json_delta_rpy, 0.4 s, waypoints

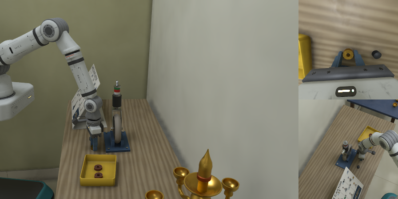R 583 -107 15, 1 0 -100, -46 89 -1, 37. Camera 893 -1371 767, -4 93 -36, 100 7 6

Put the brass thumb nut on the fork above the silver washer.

{"arm": {"position": {"x": -0.1, "y": 0.1, "z": 5.3}, "grip": 0.00}}
